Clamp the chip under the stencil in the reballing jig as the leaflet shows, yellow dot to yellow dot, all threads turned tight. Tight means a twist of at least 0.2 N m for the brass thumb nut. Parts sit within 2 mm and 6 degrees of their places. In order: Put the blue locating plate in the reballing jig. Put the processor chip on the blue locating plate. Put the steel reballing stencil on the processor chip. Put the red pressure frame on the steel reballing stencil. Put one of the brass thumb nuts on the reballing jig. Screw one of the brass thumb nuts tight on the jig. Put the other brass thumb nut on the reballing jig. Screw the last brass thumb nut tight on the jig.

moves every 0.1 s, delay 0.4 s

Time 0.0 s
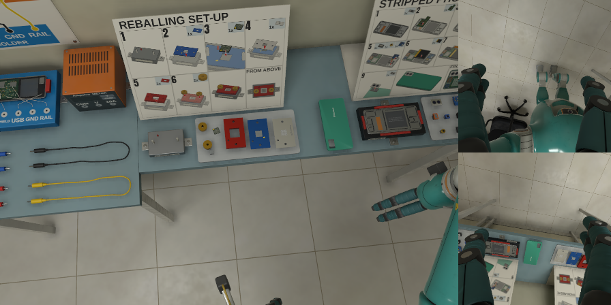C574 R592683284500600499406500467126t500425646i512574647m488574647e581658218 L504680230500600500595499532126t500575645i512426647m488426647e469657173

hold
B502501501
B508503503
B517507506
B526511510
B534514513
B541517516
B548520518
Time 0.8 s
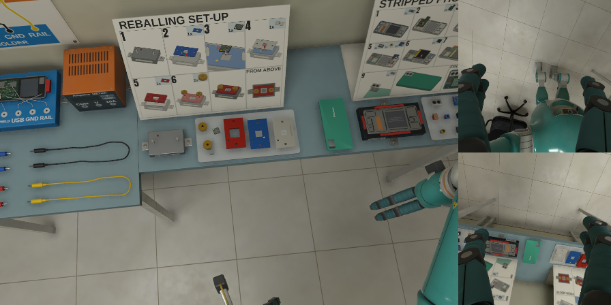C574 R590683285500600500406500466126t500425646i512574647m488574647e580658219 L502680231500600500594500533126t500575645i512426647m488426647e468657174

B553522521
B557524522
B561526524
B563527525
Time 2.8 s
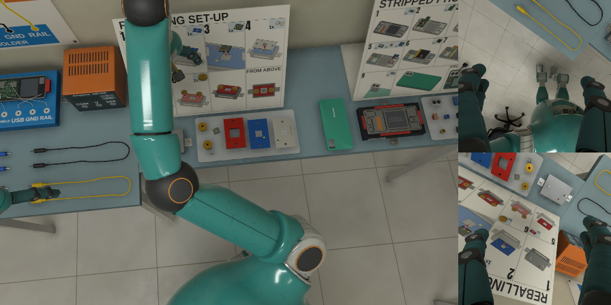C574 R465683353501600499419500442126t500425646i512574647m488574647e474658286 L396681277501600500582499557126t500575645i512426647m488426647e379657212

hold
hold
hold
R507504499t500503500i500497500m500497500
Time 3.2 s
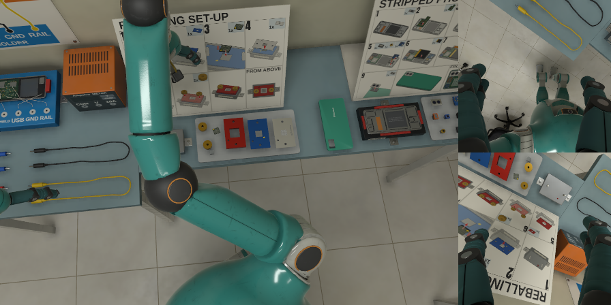C574 R466683352500600500419500442126t500425646i512574647m488574647e473658286 L396680276500600500582500558126t500575645i512426647m488426647e378657212

R514508498501499500500t500512500i500489500m500489500
R523513496501493500500i500488500m500488500
R530517495500485500500t500510499i500489499m500489499
R534520494500473500500t500507499i500490499m500490499
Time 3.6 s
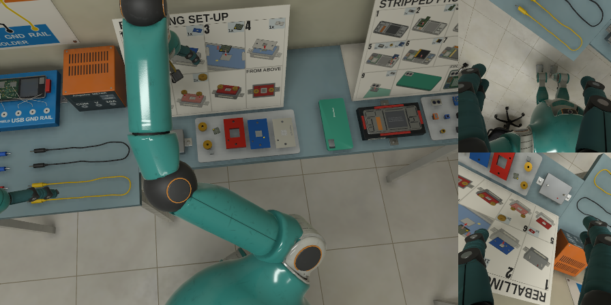C574 R466683352500600500419500442126t500425646i512574647m488574647e473658286 L396680276500600500582500558126t500575645i512426647m488426647e378657212

R537521494500462500500t500506500i500489500m500489500
R536521494501456499500t500506500i500488500m500488500e499499492
R534520494501454499500t500506500i500487500m500487500e498502496
R531518495500453499500t500508500i500488500m500488500e498502499
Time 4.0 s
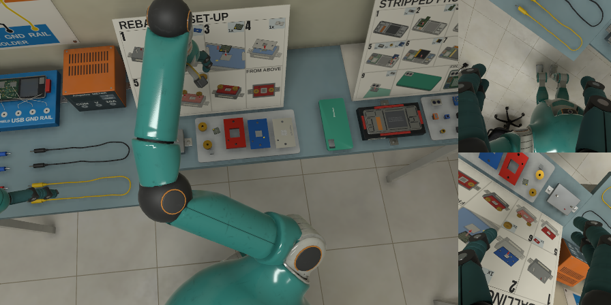C574 R476689351500600500429500430104t500439646i512559647m488559647e471659282 L396680276500600500582499558126t500575645i512426647m488426647e378657212

R529517495500453499500t500508500i500488500m500488500e499501501
R530517495501452499500t500509500i500488500m500488500e499502502
R529517495501453499500t500509500i500489500m500489500e496509507
R529517495500452498500t500509500i500495500m500495500e493516513
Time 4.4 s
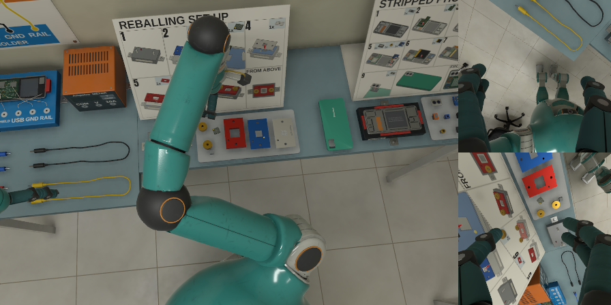C574 R491698348499600500486500401082t500446645i512544646m488544646e470659278 L396680276500600500582499558126t500575645i512426647m488426647e378657212

R529517496500453498500t500510500i500496500m500496500e492520517
R531519495500453499500t500512500e493521520
R531521495500454500500t500502500i500497500m500497500e497515519
R528523495500458500500t500509498i500491498m500491498e500510516
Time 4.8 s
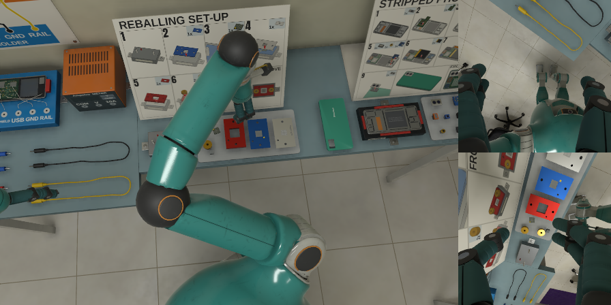C574 R504706345499600500553501415058t500457646i512531647m488531647e470660280 L396680276500600500582499558126t500575645i512426647m488426647e378657212

R524524496501463499500t500502500i500499500m500499500e501508513
R518524497501470499500t500510498i500494499m500494499e501505509
R511523498500478499500t500501501i500504501m500504501
R504519499500487500500
